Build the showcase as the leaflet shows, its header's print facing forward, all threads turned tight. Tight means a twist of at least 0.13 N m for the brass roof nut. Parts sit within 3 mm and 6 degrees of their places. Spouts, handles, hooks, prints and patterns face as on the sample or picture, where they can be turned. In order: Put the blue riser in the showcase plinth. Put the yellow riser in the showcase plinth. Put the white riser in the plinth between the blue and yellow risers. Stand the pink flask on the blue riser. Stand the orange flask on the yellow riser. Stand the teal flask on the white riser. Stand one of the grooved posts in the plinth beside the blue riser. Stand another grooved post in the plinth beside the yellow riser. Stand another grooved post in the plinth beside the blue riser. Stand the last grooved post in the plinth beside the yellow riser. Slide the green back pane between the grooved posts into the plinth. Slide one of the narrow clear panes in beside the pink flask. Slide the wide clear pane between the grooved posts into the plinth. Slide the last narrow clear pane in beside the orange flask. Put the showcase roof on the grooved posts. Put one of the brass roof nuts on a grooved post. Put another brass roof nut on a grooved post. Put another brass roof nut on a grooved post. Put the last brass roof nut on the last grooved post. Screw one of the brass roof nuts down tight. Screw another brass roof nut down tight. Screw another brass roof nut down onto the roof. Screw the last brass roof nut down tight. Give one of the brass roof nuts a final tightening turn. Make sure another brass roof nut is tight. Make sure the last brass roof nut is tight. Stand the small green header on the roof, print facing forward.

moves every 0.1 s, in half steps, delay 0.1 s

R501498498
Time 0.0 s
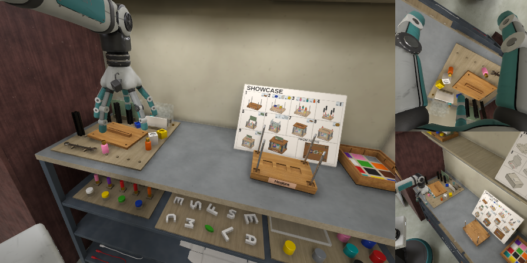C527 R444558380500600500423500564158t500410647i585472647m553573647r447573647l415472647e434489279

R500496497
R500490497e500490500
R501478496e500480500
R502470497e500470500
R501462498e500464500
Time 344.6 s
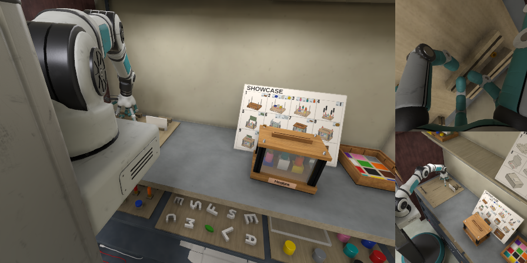C527 R397611501479595521546491588022t500481633i613464629m511515633r489515633l387463628e428501400

R498474499505460486500l503501503
R512476497506444482500l504502505
R529478491504436481500l503501503
R537482482504434481500
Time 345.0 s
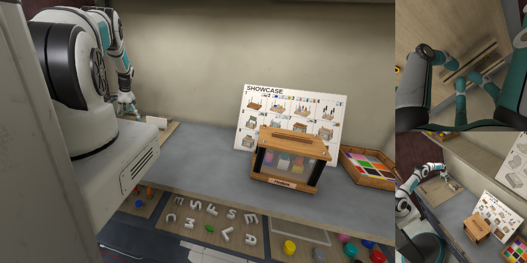C527 R397606501482597518520485597022t500481633i613464629m511515633r489515633l386463628e428499400

R534490473501432481500
R532496466500432483500
R530498465500432483500
R532500462499432484500
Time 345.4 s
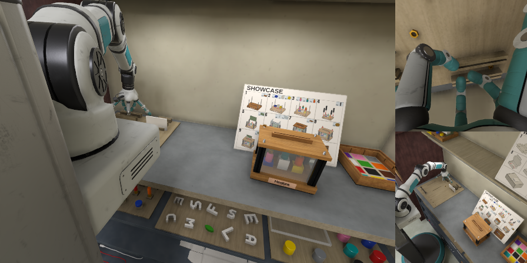C527 R404604496487598512468484593022t500481633i613464629m511515633r489515633l387463629e430495399

R531502461496432485500
R529504459496432485500
R529506459495430487500
R529508459493432490500
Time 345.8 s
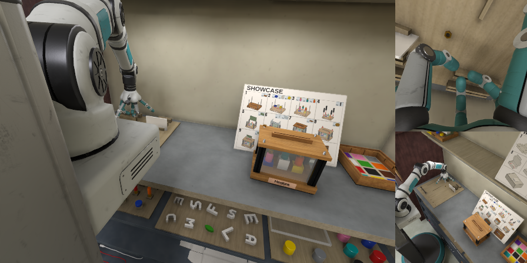C527 R411605488494600506424492565022t500481633i613464629m511515633r489515633l387463629e431489398

R527512463494436491500
R517516473496458495500
R508520486497482498500
R503514495498494499500
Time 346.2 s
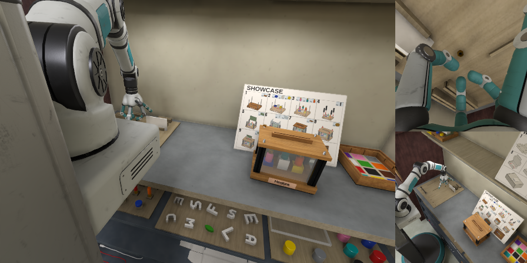C527 R416608481499600501404499526022t500481633i613464629m511515633r489515633l387463629e432487397

hold
hold
hold
R502506497500502500500
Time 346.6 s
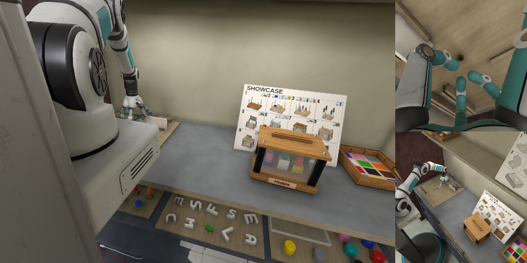C527 R417610481500600500403500524022t500481633i613464629m511515633r489515633l387463629e432488398

R502518497500504500500
R504532498500506500500
R504538498502506501500
R504532498
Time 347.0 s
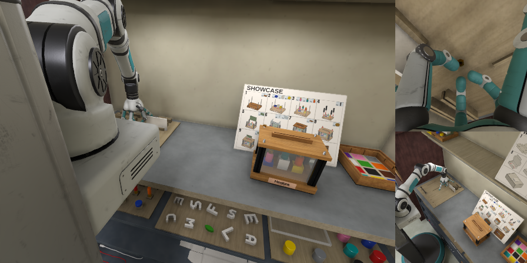C527 R417615481500600499404500527022t500481633i613464629m511515633r489515633l387463629e432492399

R502522497
R502514497
R502512497
hold
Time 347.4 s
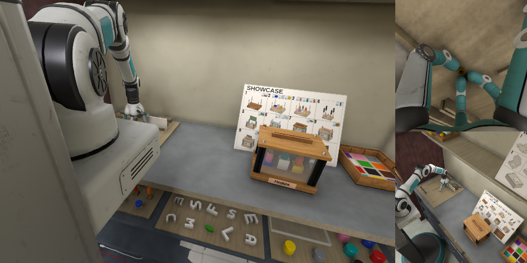C527 R417620481500600500404500527022t500481633i613464629m511515633r489515633l387463629e432495400

hold
Rt500501500m499499500r501499500
Rt500504500m497496500r503496500
hold
Rt500504501
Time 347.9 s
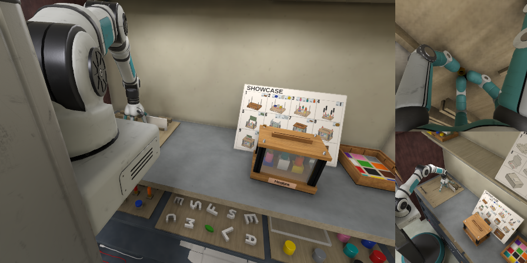C527 R417620481499600500404499527016t500484632i613464629m510513632r491513632l387463629e432496400

R501502496t500504501m497497501r502497501
Rt500504501m497497501r502497501
Rt500499500m500501500r501499500
Rt500505496i498500502m497496496r503496496l503501502
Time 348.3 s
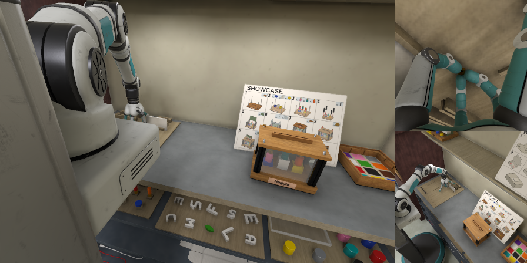C527 R417620481499600500404499527009t500487633i613464629m508510633r492510633l387463629e432496400

Rt500511490i494502505m494492491r506492491l506502505
Rt500515487m492488489r508489489l506502505
Rt500514489i494502505m492489490l506502505
Ri494502505l506502505
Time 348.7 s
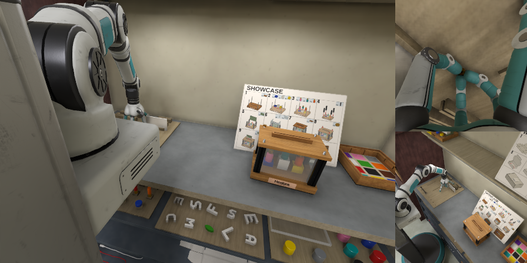C527 R417620481500600500404499527008t500488631i609465632m508510631r493509631l391465632e432496400

Rt500514488i494502505l506502505
R501502498500500500500i494502505l506502505
hold
hold
R501488496
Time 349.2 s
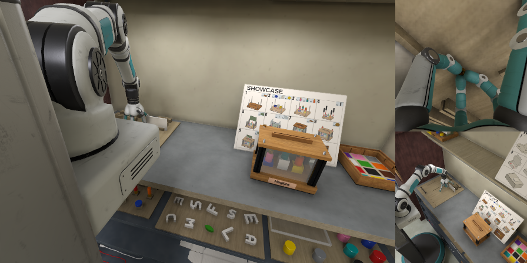C527 R417620481500600500404500528008t500488632i608465633m508510631r493509632l393465634e432496400

R505472493
R525452479i494502505r509490489l506502504
R548436461500502500500i494502504l506502504
R570430447500504500500i494501504l507502504
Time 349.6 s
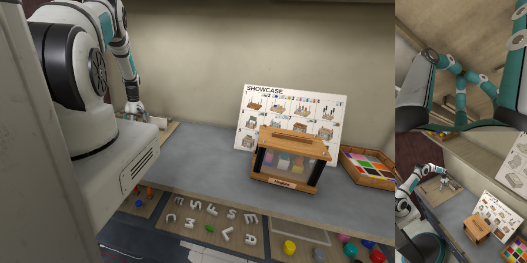C527 R419615479500600500404500527008t500488632i603467638m508510631r493509632l398467638e433490399

R583436436500504500500i497501502l507502504
R589440431500504500500i497501502l507502504
R592442430497504500500l506502503
R593446432497504500500
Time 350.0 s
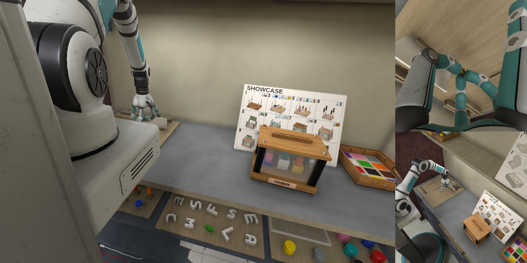C527 R436601467500600501405500530008t500488632i598468641m508510631r493509632l406469643e441469391

R595450433498504499500
R598454435498504499500
R601458435498504499500
R603464436500504500500
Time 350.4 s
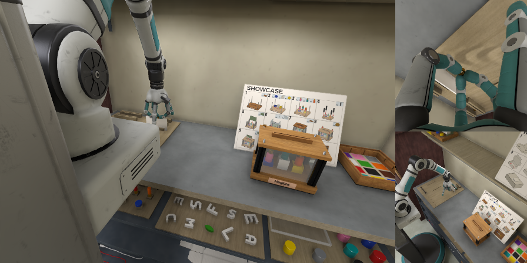C527 R457591453500600500406500533008t500488632i596469642m508510631r493509632l410471644e452455380

R604466437500504500500
R607468439498504499500
R606472441498504499500
R606476441
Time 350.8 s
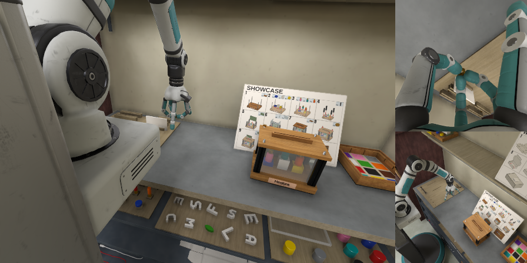C527 R477584441499600501407499536008t500488632i596469642m508510631r493509632l410471644e462447370

R609476440498504499500
R609478440498504499500
R609478440500504500500
R609480440500504500500
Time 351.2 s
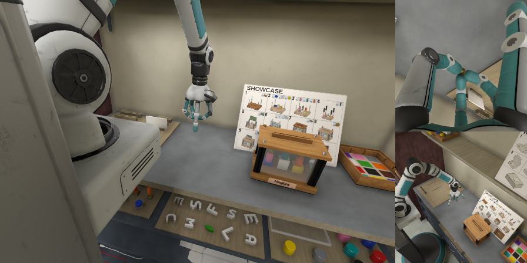C527 R503578427499600500408499539008t500488632i596469642m508510631r493509632l410471644e471444362

R609480440500504497500
R609482440500504497500
R607484439498504499500
R608484442498504499500
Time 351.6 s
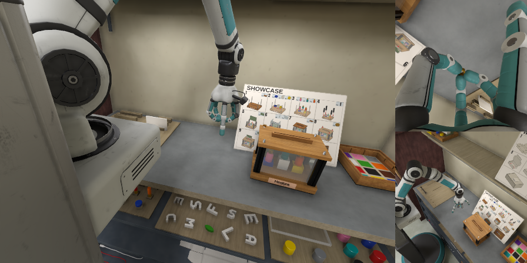C527 R524575416500600500409499541008t500488632i596469642m508510631r493509632l410471644e480443355

R606484441500504500500
R607486439500504500500
R607486439500504497500
R607486439500504497500m491489490r510490489l501500501
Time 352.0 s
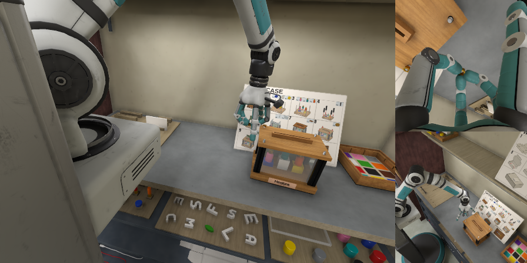C527 R551571402499600500410499544008t500488632i596469642m508510631r493509632l410471644e490446350

R608486442
R608488442500504500500
R606488441
R607490439498504499500
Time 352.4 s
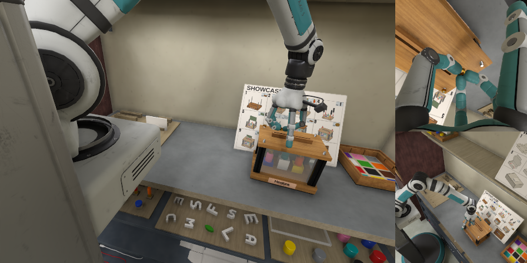C527 R576569389499600500411499546008t500488632i596469642m508510632r493510632l410471645e501452346

R605492440500504497500
R596498445500504497500
R583504453
R549516473501502498500
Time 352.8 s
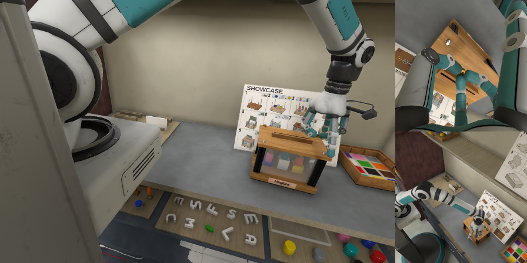C527 R599568377499600500413499549008t500488632i596469642m508510632r493510632l411471645e513462342

R514522490
R497514498
R496502499
hold
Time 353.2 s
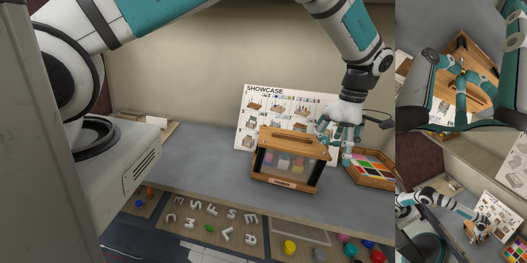C527 R605572374500600501413499550008t500488632i596469642m508510632r493510632l411471645e518468341

hold
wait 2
R496498499
R493498500
R493498500
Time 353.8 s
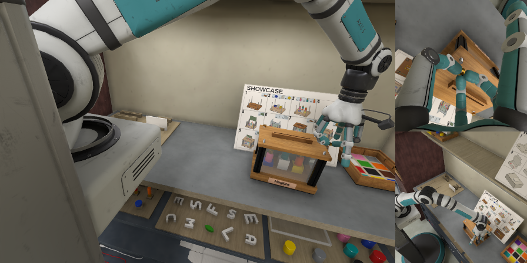C527 R605572374500600501413500550008t500488632i596469642m508510632r493510632l411471645e517468341

hold
hold
Rr511491489
hold
hold
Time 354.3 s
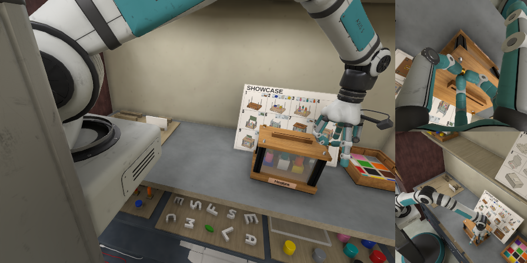C527 R605572374500600501413500550008t500488632i596469642m508510632r493510632l411471645e517468341

hold
R497510500
R499522502
R500528503497500500500
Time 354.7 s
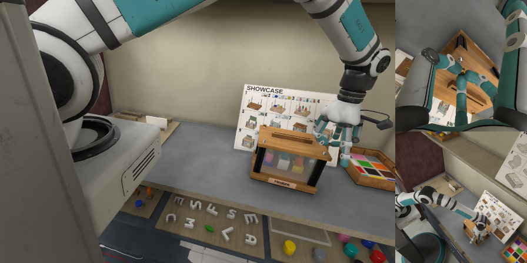C527 R605573374500600501413500550008t500488632i596469642m508510632r494510632l411471645e517468341

R499526502
R497514500
hold
hold
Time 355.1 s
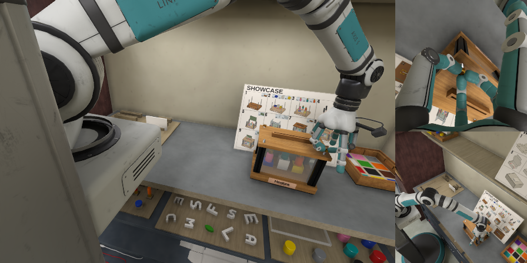C527 R605578375500600499413500550008t500488632i596469642m507510632r494510632l411471645e519471342

R496502499
R496508499
R497510498
R497508498500504500500
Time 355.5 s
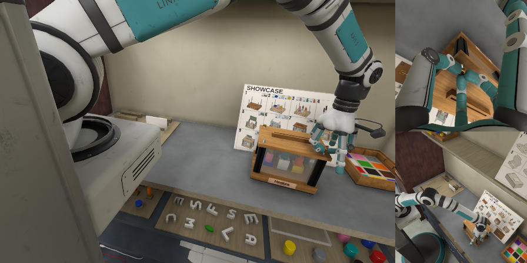C527 R605579375500600499413500550008t500488632i596469642m507510632r494510632l411471645e519472342

R498504499501522498500
R497502498501542498500
R497502498500558500500
R497502498500568500500
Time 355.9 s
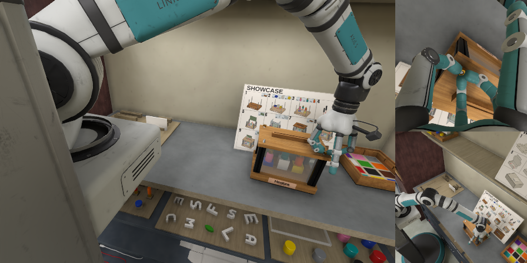C527 R605580374500600500426500567008t500488632i596469642m507510632r494510632l411471645e519472342

R497502498500570500500
R497502498500568500500
R497502498500558500500
R497502498500544500500r509490490
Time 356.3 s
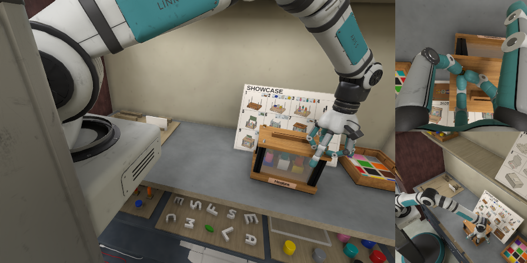C527 R605580374500600500467500594008t500488632i596469642m507510632r494510632l411471645e520472342

R497502498500526500500
hold
hold
Rt500511491m493491493r507492493
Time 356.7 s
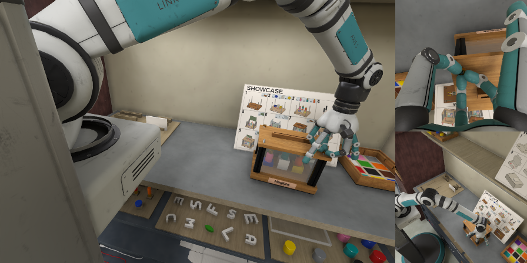C527 R605580374500600500482500598008t500488632i596469642m507510632r493510632l411471645e520472342

Rt500504497m498497498r503497498
Rt500499500m500501500r500501500
hold
Rt500499500m501501500r499501500
Rt500499500m501501500r499501500
Rt500497500m502503500r498503500
Rt500496500m502503500r498503500
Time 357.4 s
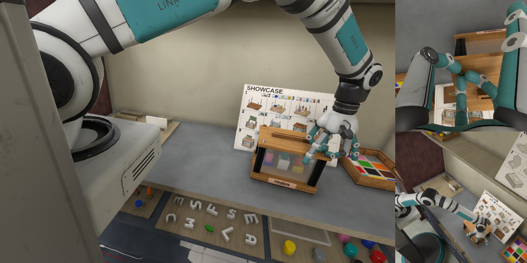C527 R605581374500600500482500598012t500487632i596469642m508512632r492511632l411471645e520473342

hold
R497496500i507497495l489497494
Ri512496491m500500501r499501501l484495490
Ri512496491l484495489
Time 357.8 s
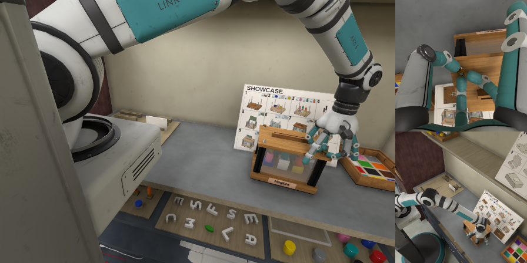C527 R605581374500600500482500598018t500483632i596469642m510514632r491514632l410471645e520472342

Rt500499501i509497493l488496491
Ri506498494l491497493
Ri504499496l494498495
R498494499t500499500i503499497m501501500r499501500l496499497
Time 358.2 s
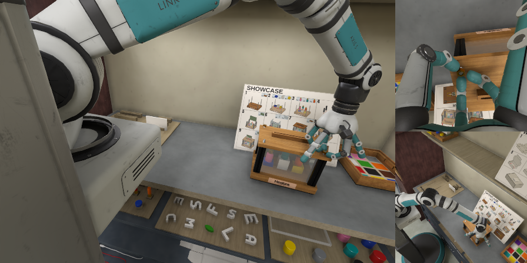C527 R605581374500600500482500598019t500482632i609464633m510514633r490515632l393465634e520472342

R498482499t500499500i502499498
R493468503
R473458520501504498500i504499496
R449456544502508497500
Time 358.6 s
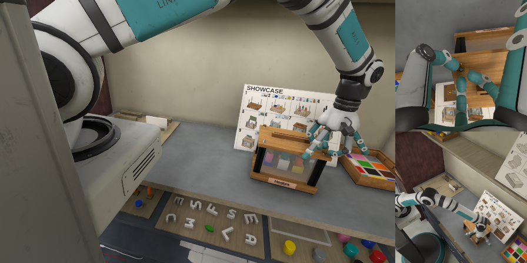C527 R605577375500600500482500598021t500481633i609464633m511515633r489515632l388464630e519471342

R427464568502510494500
R415478581503512492500
R408488587505514493500
R408492587505514493500
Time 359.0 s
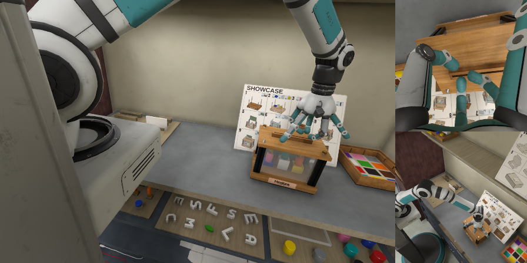C527 R591570389504600501490499599022t500481633i610465632m511515633r489516633l387464629e508459346

R407496586505512493500
R407500586506512495500
R408502587506514495500
R408504587506514495500
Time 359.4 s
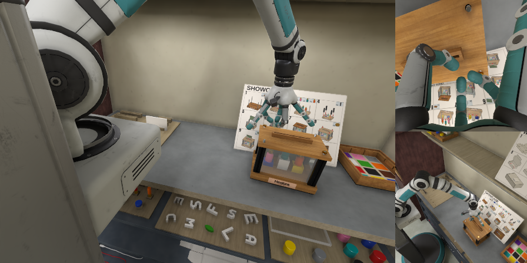C527 R571570408510599504500496600022t500481633i610465632m511515633r489516633l387464629e497452353

R408510587506512495500
R409512585506512495500
R409516585506514495500
R409518585506514495500
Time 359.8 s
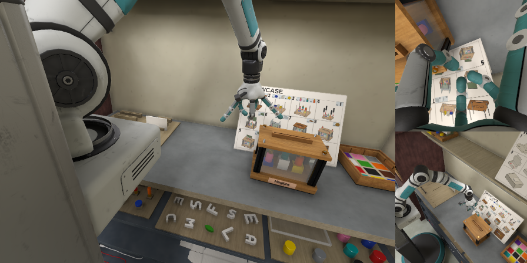C527 R554572425514599507508492599022t500481633i610465632m511515633r489516633l387464629e487450361

R411524584506512495500
R412526585507512493500
R413526583507514493500
R412526585508514496500
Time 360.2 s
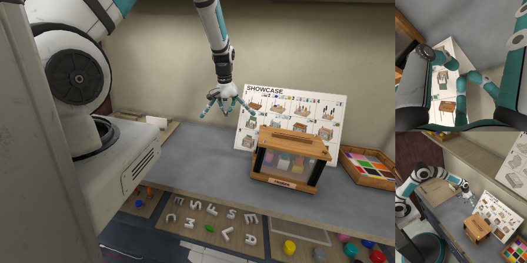C527 R532578446520597509519487597022t500481633i610465632m511515633r489516633l387464629e479453370

R412526585508512496500
R413526583509512494500
R413526583509512494500
R414526586508512496500
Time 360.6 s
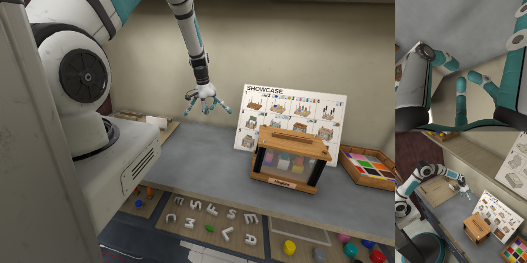C527 R513584465526596512528481594022t500481633i610465632m511515633r489516633l387464629e470461381

R414526586508512496500
R415528584509512494500
R422526577509512494500
R435524567508510496500
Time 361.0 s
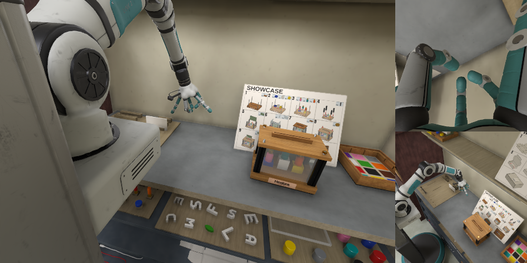C527 R493590484531594515535474590022t500481633i610465632m511515633r489516633l387464629e460473392

R457522543506506499500
R479520519504502501500
R494510505
hold
